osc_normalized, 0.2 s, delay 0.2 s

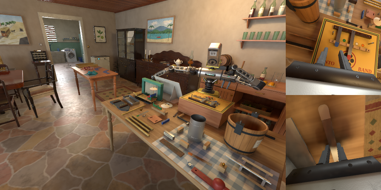R 197 -743 12, 0 0 -100, -27 -96 0, 23. L 420 187 320, 53 -11 -84, -21 -98 0, 35. Base. Camera 1873 211 729, -76 -52 -39, -57 82 2

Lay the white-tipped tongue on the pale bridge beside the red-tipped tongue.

[-0.001, -0.001, 0.106, 0.000, 0.000, 0.000, 1.00, 0.000, 0.000, 0.000, 0.000, 0.000, 0.000, 0.36, 0.000, 0.000, 0.000]
